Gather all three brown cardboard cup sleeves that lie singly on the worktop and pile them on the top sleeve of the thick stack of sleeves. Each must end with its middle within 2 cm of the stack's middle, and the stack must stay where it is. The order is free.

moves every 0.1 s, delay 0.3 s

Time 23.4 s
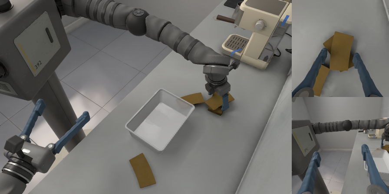C552 R442622332529507595596501471124e371681287 L577687388531594515544500410079e491617428

hold
hold
hold
hold
R501488501499501501495 L501493500
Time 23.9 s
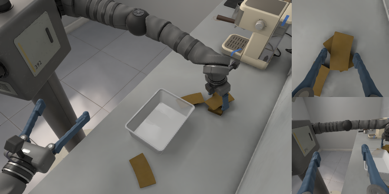C552 R442622332529507595596501471124e371681287 L577687388531594515544500410079e491617428

R505477503498503502491 L501487500500502499500
R519471510495506504500 L502487500499508499500
R534472519494508505486 L502491501499513498493
R549479528493510506500e547474482 L502495500499519497500
R558486534492511506496e551474486 L502496500498522497486
R563493537492511507500e553474491 L502497499498524497500
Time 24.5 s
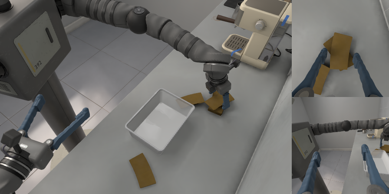C552 R443617333531510595595502469117e375678284 L577684388532594514542500409079e492616431

R566497538492512507495e554473494 L502497500498525497493
R567500538492512507500e556472499 L502498499498525497500
R567501538492513506495e557471504 L502498499498526496493
R567501538491513506500e559469508 L503498500498525496500
R567501538491513507496e560467513 L503498500498526496493
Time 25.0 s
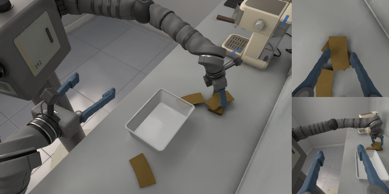C552 R465612346541524588590507456101e395667278 L578682388538592503514498401058e496614446

R567501538491512507500 L503498500498525496500
R568501539491512507495 L503499500498525496493
R567502539491512507500 L502499499498525496500
R567502539491513507495 L502499499498525497493
R567502538491513507500e553462537 L502499500498526497500
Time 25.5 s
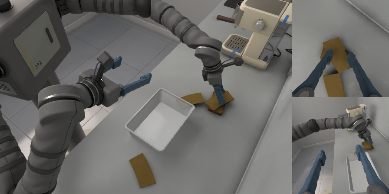C552 R492612361551538577581509442092e419654281 L579682387541590487479496402044e497616458

R567502538491512506496 L502499500498526496500
R567502539491512506500 L503499500498525496500
R566504539491512507496 L502499500498525496500
R564511538491512507500 L502499499498525496500
R562520536491512507500e532462549 L502499500498525496500
